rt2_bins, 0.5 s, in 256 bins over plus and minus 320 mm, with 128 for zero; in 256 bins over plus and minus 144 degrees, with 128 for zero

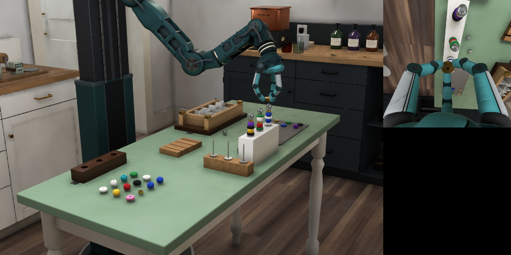R 587 110 219, 0 -1 -100, -93 38 0, 21, tips 0 -17 152, 17 10 152, -16 9 152. Base. Camera 1353 -1413 644, -56 77 -30, 81 58 -2

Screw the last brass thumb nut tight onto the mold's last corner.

0 105 179 121 128 128 147 245 128 128 128 128 128 128 128 128 128 128 128 128
